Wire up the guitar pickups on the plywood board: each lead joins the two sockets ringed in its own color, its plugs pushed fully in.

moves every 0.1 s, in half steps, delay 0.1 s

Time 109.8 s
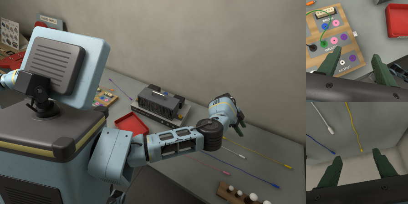C544 R626688376560571462553500585060e554631333 L390673432552582523541500409060e287624395

B489460500
B489461500
B489461500
B489462500
B490463500
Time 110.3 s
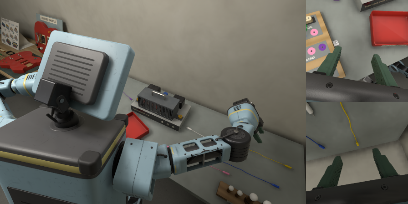C544 R644688367560571462553500585060e573631323 L408673423552582523541500409060e307624385

B490465500
B491466500
B491467500
B491469499
B492471499
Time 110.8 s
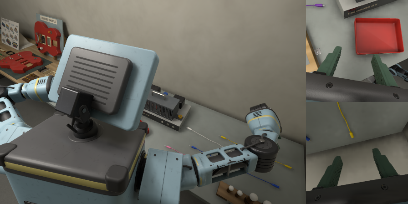C544 R664688358560571462553500585060e591631314 L428673413552582523541500409060e325624377

B493473500
B493476500
B494478500
B495480500
B495483500
